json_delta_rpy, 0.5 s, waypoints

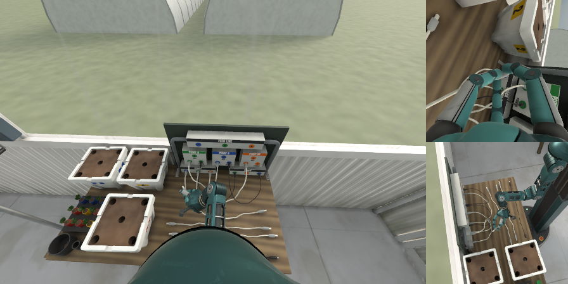R 435 104 942, 55 60 -58, 81 -22 54, 15, tips 0 3 152, 17 10 153, -21 12 156. Base. Camera 108 -8 1694, 67 -7 -74, -10 -100 0

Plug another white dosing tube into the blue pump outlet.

{"arm": {"position": {"x": -29.6, "y": 48.0, "z": -81.7}, "rotation": {"roll": -3.4, "pitch": 7.3, "yaw": 26.5}, "thumb": {"thumb_x": 0.0, "thumb_y": 15.8, "thumb_z": -10.8}, "index": {"index_x": -0.2, "index_y": 0.1, "index_z": 0.0}, "middle": {"middle_x": 29.7, "middle_y": -14.4, "middle_z": -16.1}}}
